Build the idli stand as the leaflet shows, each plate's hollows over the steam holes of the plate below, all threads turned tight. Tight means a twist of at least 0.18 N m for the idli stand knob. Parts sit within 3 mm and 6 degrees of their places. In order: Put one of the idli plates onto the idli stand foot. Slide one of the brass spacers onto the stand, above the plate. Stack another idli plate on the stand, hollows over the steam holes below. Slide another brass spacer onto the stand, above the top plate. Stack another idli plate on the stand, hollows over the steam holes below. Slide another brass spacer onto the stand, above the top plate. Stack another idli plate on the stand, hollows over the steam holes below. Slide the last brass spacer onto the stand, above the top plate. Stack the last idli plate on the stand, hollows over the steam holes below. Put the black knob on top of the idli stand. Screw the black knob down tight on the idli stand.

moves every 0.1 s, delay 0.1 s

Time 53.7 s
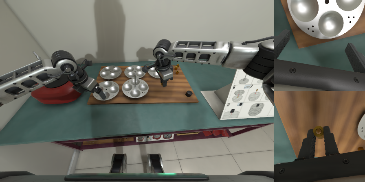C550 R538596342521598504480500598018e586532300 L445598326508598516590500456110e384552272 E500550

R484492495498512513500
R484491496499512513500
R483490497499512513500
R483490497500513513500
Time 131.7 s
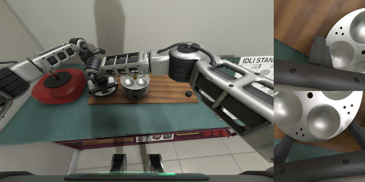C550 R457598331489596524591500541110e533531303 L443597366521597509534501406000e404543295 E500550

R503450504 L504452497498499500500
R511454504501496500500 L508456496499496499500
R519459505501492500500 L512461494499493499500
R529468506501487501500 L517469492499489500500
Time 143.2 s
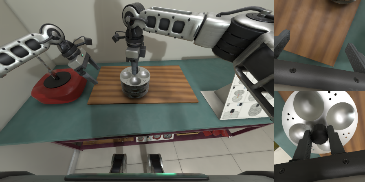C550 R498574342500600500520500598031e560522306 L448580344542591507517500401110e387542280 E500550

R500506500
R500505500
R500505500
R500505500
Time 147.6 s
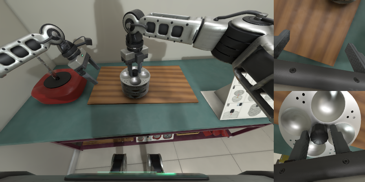C550 R498577342500600500572500569042e560523306 L448580344542591507517500401110e387542280 E500550

R500500500500446500500
R500500500500446500500
R500500500500446500500
R500501500501445500500
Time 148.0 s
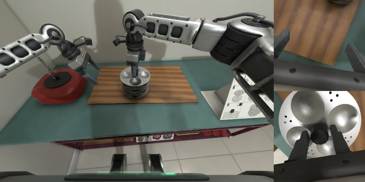C550 R498577342500600500500500600042e560524306 L448580344542591507517500401110e387542280 E500550

R500501500501445500500
R500500500500446500500
R500500500500446499500
R500500500500446499500
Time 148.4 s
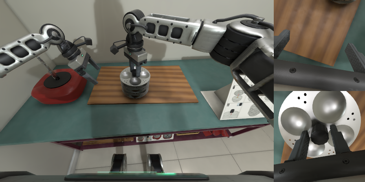C550 R498577342500600500427500569042e560525306 L448580344542591507517500401110e387542280 E500550

R500500500500446500500
R500500500500446500500
R500500500500446500500
R500500500500446500500
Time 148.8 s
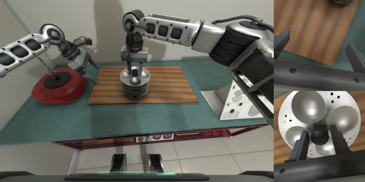C550 R498577342500600500400500495042e560525306 L448580344542591507517500401110e387542280 E500550

R500500500500446500500
R500500500500449500500
R500500500500468500500
R500500500500488500500
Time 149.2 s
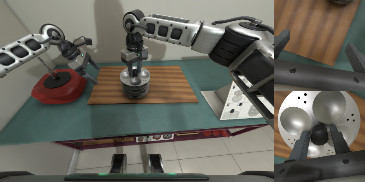C550 R498577342500600500425500434042e560526306 L448580344542591507517500401110e387542280 E500550

hold
hold
R500500500500501500460
R500500500500500500460
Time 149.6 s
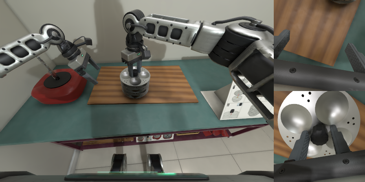C550 R498577342500600500426500433033e560526306 L448580344542591507517500401110e387542280 E500550

R500500500500500500467
hold
R500500500500504500500
R500500500500522500500
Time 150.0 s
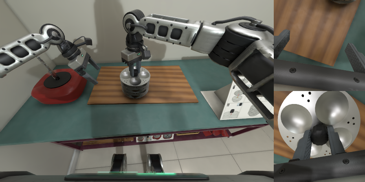C550 R498577342500600500425500434031e560526306 L448580344542591507517500401110e387542280 E500550

R500500500500543500500
R500500500500552500500
R500500500500554500500
R500500500500554500500
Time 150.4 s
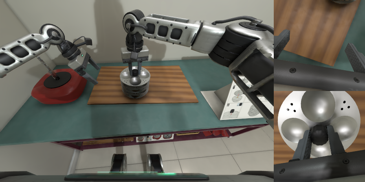C550 R498577342500600500400500499031e560525306 L448580344542591507517500401110e387542280 E500550

R500500500500554500500
R501500500500555500500
R501500500500555500500e500496500
R501500500500554500500
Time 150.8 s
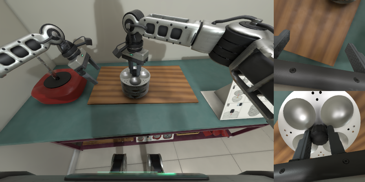C550 R498577342500600500430500571031e560525306 L448581344542591507517500401110e387542280 E500550

R501500500500554500500
R501500500500554500500
R501500500500555500500
R501500500500555501500
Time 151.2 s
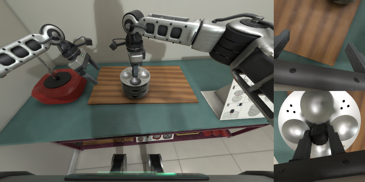C550 R498577343500600500503500600031e560524306 L448581344542591507517500401110e387542280 E500550

R501500500500554501500
R501500499500554500500
R501500499500554500500
R501500499500554501500
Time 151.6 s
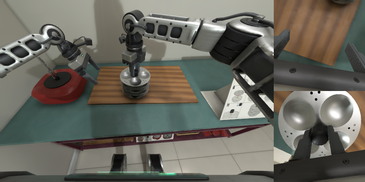C550 R498577343500600500574500567031e560524306 L448581343542591507517500401110e387542280 E500550

R501500499500555501500
R500500499500555500500
R500500499499554500500e498495500
R500500499500554501500
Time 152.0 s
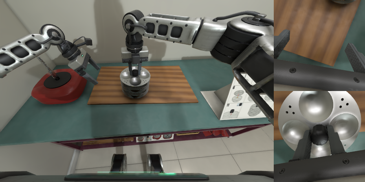C550 R498577343500600500600500493031e560522306 L448581343542591507517500401110e387542280 E500550

R500500499500554500500
R500500499500554501500
R500500499500554500500
R500500499500554500500
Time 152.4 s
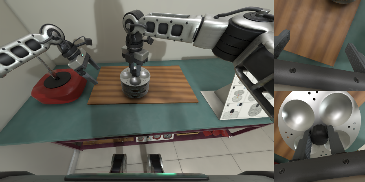C550 R498577343500600500564500423031e560521306 L448580343542591507517500401110e387542280 E500550

R500500499500555500500
R500500499500555500500
R500500499500550500500
R500500500501531500500
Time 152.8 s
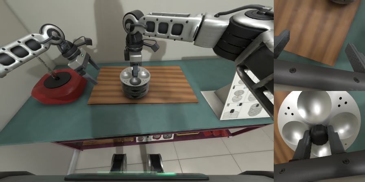C550 R498577342500600500490500400031e560520306 L448580344542591507517500401110e387542280 E500550

R500500500501512500511
hold
hold
R500500500
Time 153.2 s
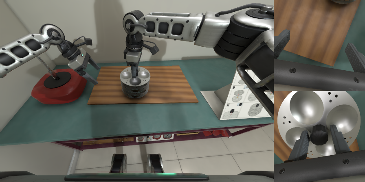C550 R498577342500600500480500402042e560520306 L448580344542591507517500401110e387542280 E500550

R500500500500496500500
R500500500500477500500
R500500500500457500500
R500500500500448500500
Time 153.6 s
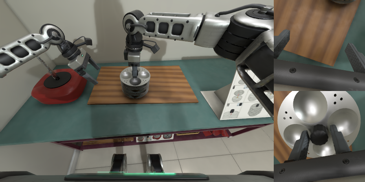C550 R498577342500600500513500401042e560521306 L448580344542591507517500401110e387542280 E500550

R500500500500446500500
R500500500500446500500
R500500500500446500500
R500500500500446500500
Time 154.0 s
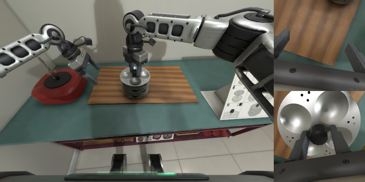C550 R498577342500600500580500440042e560522306 L448580344542591507517500401110e387542280 E500550

R500500500500446500500
R500500500501446500500
R500500500501446500500
R500500500500446500500
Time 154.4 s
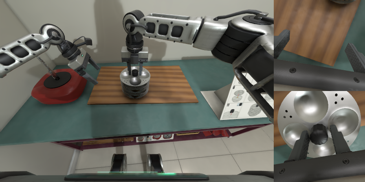C550 R498577342500600500599500516042e561523306 L448580344542591507517500401110e387542280 E500550

R500500500500445500500
R499500500500445500500
R500500500500446500500
R500500500500446500500
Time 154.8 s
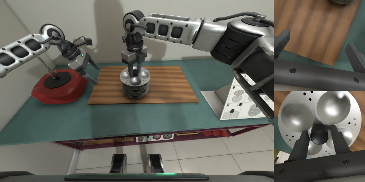C550 R498577342500600500556500583042e560524306 L448580344542591507517500401110e387542280 E500550

R500500500500446500500
R500500500500446500500
R500500500500446500500
R500500500500446500500
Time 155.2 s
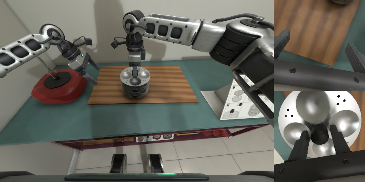C550 R498577342500600500480500598042e560525306 L448580344542591507517500401110e387542280 E500550

R500500500500446500500
R500500500500445500500
R500500500500445500500
R500500500500446500500
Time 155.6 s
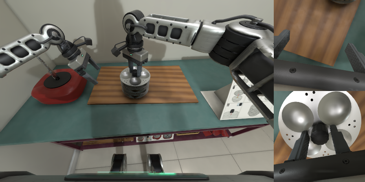C550 R498577342500600500415500552042e560525306 L448580344542591507517500401110e387542280 E500550

R500500500500446500500
R500500500500446500500
R500500500500446500500
R500500500500446500500
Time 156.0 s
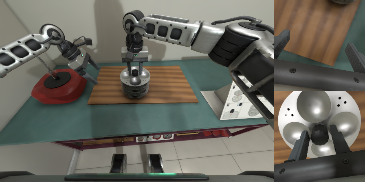C550 R498577342500600500403500475042e560526306 L448580344542591507517500401110e387542280 E500550

R500500500500449500500
R500500500500468500500
hold
R500500500500498500500
